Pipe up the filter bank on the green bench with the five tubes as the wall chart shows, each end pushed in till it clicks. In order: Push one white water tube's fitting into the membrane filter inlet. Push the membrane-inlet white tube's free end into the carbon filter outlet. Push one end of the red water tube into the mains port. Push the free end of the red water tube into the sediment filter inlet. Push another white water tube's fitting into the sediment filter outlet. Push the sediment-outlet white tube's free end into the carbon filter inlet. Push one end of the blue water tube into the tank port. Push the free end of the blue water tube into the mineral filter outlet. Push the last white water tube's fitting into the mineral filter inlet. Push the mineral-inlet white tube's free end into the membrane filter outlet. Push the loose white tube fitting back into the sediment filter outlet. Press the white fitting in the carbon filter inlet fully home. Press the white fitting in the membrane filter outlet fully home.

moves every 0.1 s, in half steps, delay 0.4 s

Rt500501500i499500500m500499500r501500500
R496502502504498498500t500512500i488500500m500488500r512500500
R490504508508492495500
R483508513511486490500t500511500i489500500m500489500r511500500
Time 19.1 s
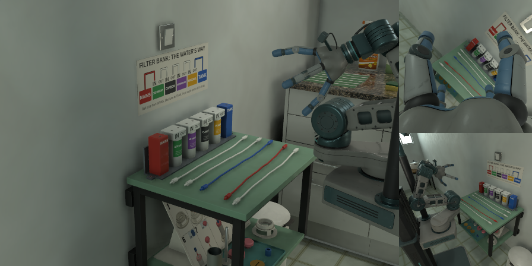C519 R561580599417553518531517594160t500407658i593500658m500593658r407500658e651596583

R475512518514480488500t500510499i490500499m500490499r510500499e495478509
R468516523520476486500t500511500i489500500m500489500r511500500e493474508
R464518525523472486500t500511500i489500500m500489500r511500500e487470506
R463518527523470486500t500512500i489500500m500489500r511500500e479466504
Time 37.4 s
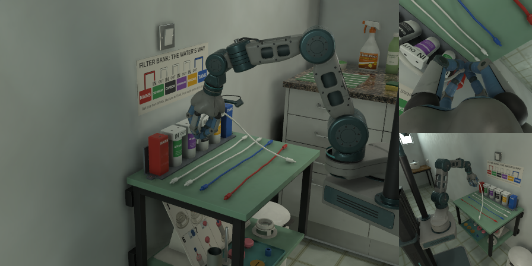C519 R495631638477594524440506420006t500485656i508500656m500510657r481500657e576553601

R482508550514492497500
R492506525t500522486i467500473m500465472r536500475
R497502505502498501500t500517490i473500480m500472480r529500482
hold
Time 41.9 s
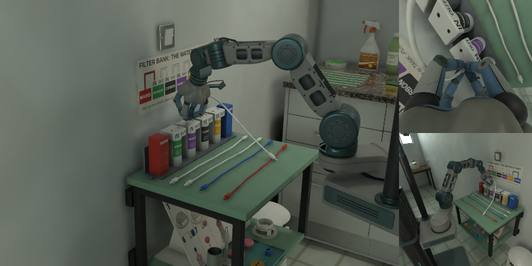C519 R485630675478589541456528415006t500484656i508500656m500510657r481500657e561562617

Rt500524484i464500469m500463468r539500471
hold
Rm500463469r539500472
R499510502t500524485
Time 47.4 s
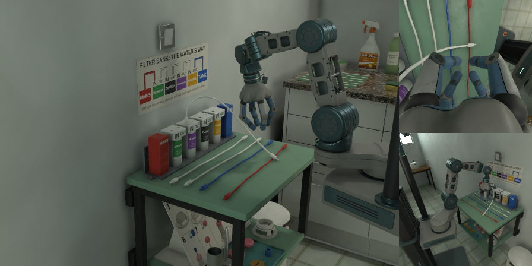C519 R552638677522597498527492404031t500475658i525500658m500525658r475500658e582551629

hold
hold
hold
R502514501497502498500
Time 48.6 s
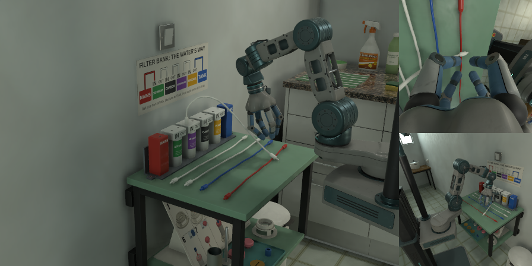C519 R559650679532594487526478406031t500475658i525500658m500525658r475500658e582553644

R510522494
R507512497
hold
hold
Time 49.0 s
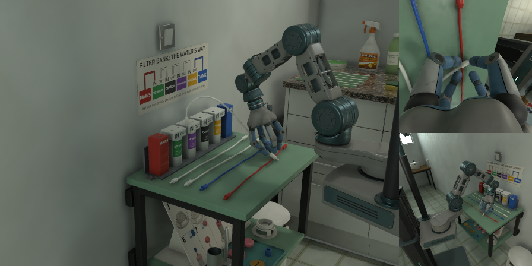C519 R562664679535591479521470407031t500475658i525500658m500525658r475500658e576559653

hold
hold
Rt500505500i494500500m500495500r505500500
hold
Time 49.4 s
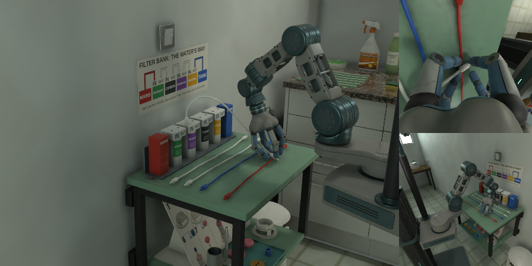C519 R563667679534592479521471407030t500475657i525500658m500525658r475500658e576559653

Rt500505500m500495500r505500500
Rt500505500i494500500m500495500r505500500
Rt500505500i494500500m500495500r505500500
Rt500505500i494500500m500495500r505500500
Rt500506500i494500500m500495500r505500500
Rt500501499i498500499m500499499r502500499
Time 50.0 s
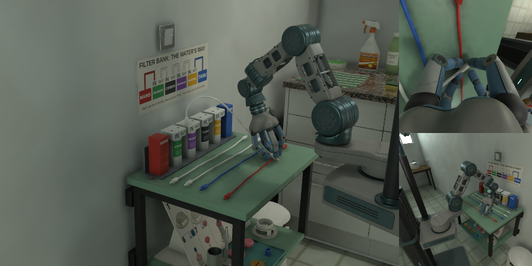C519 R563667679534592479521470407022t500480658i520500658m500521658r479500658e576559653

Rt500512494i482500490m500483491r518500491
Rt500523486i467500477m500467478r534500478
Rt500529481i458500467m500459469r542500468
hold
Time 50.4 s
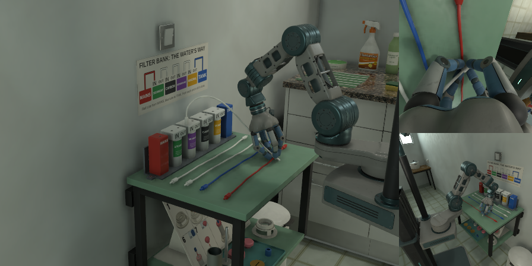C519 R563667679534592479521470407013t500484658i515500659m500517658r482500658e576559653

hold
hold
R496484502502500504500
R492464505505500508500
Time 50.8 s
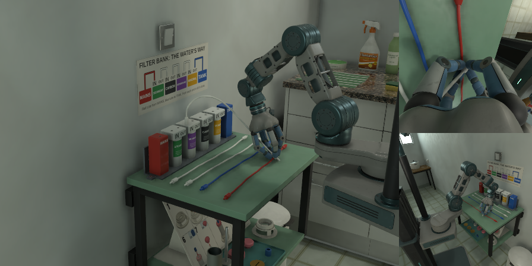C519 R563667679534591478521470407008t500487657i513500657m500514657r484500658e576559653

R487438506508500514500
R478422510511500521500
R458418517514500527500
R439422524515500530500e532482458
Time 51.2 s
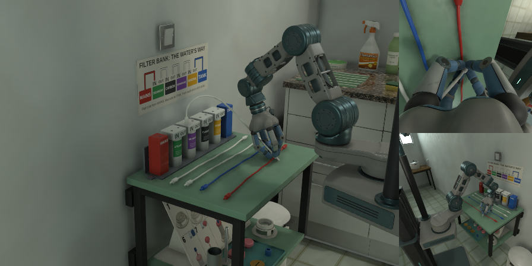C519 R563666679534592479521471407008t500487657i512500657m500514657r485500657e577558652

R425430528516502533500
R418436528516502535500
R414440530518502536500
R414442530518502536500
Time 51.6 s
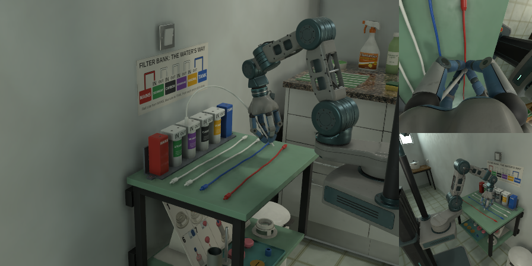C519 R557651681519597487525483405007t500487657i512500657m500514657r485500657e587552643

R413444529518500536500
R413446532516500535500
R416464532516502533500
R421486527514502527500
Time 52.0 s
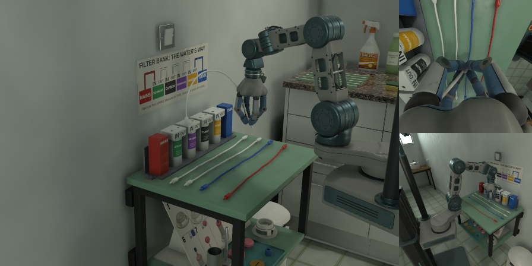C519 R539636688494600500526501403007t500487657i512500657m500514657r485500657e590550638

R435502519509500520500
R456510516506500513500
R478508510
hold
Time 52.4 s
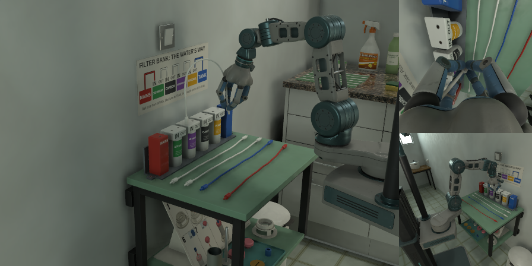C519 R520625695470595512522520405007t500487657i512500657m500514657r485500657e590550638

hold
hold
R488502509
R474504517
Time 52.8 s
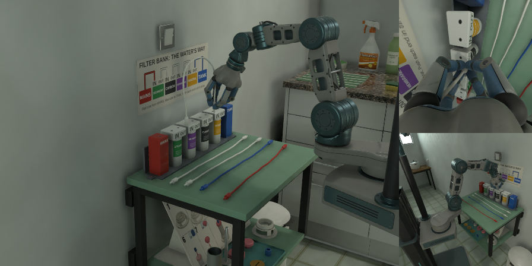C519 R509626698461591517520526406007t500487657i512500657m500514657r485500657e587551640

R466508522498500499500
R469508521
R480510514
R490514506
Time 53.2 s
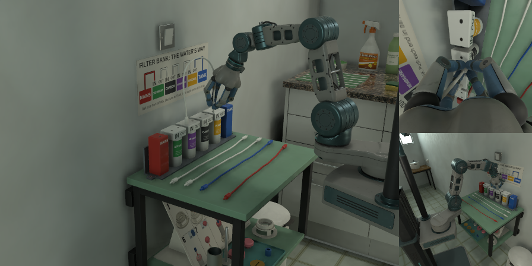C519 R508626699461590517520527406007t500487657i512500657m500514657r485500657e586551641

R497514501
R500514500
R502514501
R500512500
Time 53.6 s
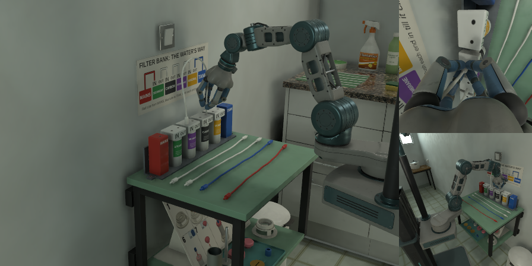C519 R502628703462591516520526405007t500487657i512500657m500514657r485500657e581554647

R500512500
hold
hold
hold
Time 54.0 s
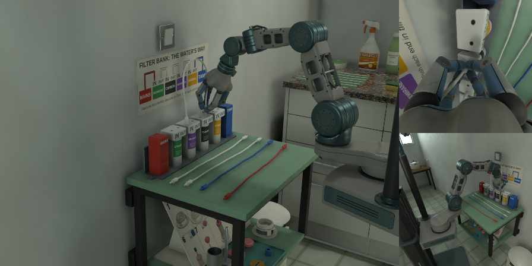C519 R502630703461591517520526406007t500487657i512500657m500514657r485500657e580555647

hold
R500510500497500501500
R500518500
R498522499498500499500
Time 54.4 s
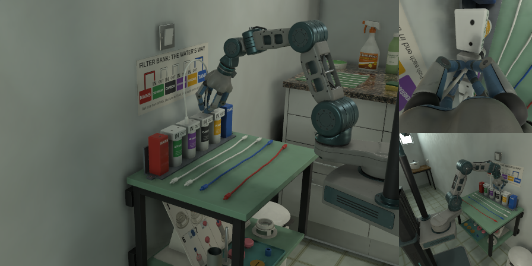C519 R502631703461591517520526406007t500487657i512500657m500514657r485500657e580555647

R498526499498500496500
R498528499
R498530499497500493500
R498524499495500492500
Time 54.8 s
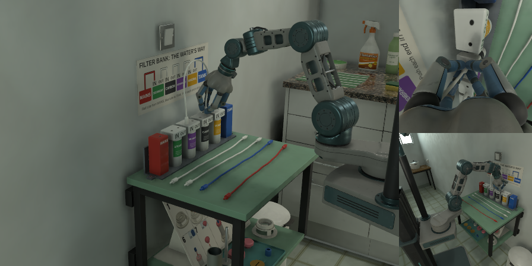C519 R502632703460590516520526405007t500487657i512500657m500514657r485500657e580555648

R497524501
R497524501496500495500
hold
hold
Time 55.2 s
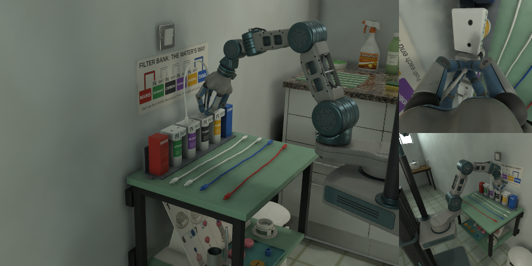C519 R502633703462591516520525405007t500487657i512500657m500514657r485500657e579555648

R497526501493500489500
R496530500490500482500
R496530500492500486500
R498528499
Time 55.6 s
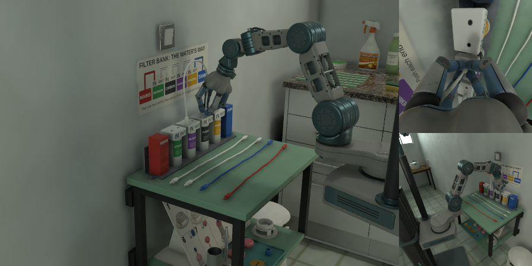C519 R502633703463592515520523405007t500488656i512500657m500514657r485500657e579556649

R500512500501500503500
R503498499506500510500
R500496500
R500496500
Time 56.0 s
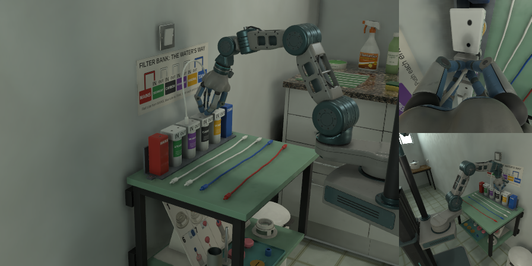C519 R502633703469594511522519404007t500488656i512500657m500514657r485500657e576558652

hold
hold
hold
R500500500
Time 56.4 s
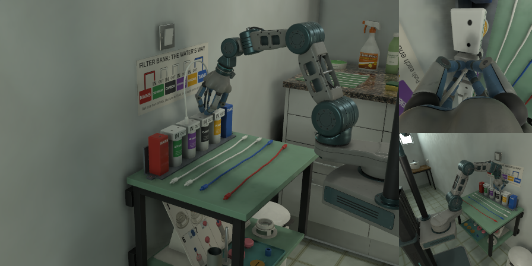C519 R502633703465593513521522405007t500488656i512500657m500514657r485500657e578557650

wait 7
Rt500524485i464500472m500464473r537500473
R500498500t500511494i482500490m500482490r518500490
Rt500499500i501500500m500501500r499500500
R499496502t500497500i503500500m500503500r497500500
Rt500496500i504500500m500504500r496500500
Rt500490500i511500499m500509499r491500499
Ri512500499m500510499
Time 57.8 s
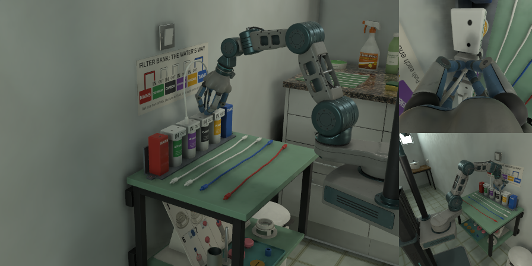C519 R502633703465593513521522405008t500487656i512500657m500514657r485500657e578556649

Ri508500500m500507500r495500500
Rm500502500
Rt500499501i502500501
hold
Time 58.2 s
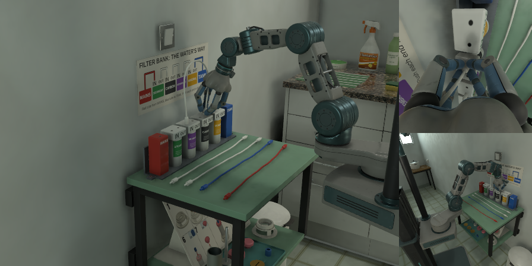C519 R502633703465593514521522405018t500482657i517500658m500519657r480500658e578556650

R504496498
R510486494i503500501
R524476487i501500501
R542470476
R555468454495506501500i499500500
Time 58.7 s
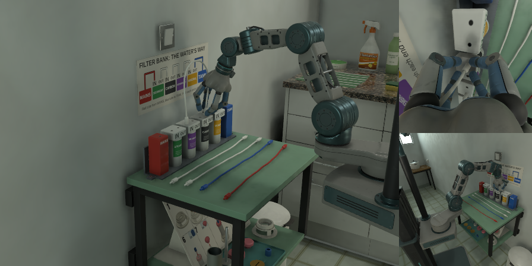C519 R502632703465593514521522405031t500475658i524500657m500525657r475500657e578556650

R563474430486516503500
R551492410475530504500
R532514396461544503500
R521528387455552501500
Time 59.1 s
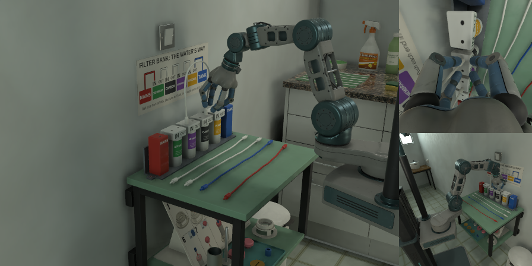C519 R508627699465592514520522404031t500475658i526500658m500525657r475500657e583553645

R519532386453554500500
R520530384453552497500
R519530386454552496500e510498459
R517532385453552493500e508498458
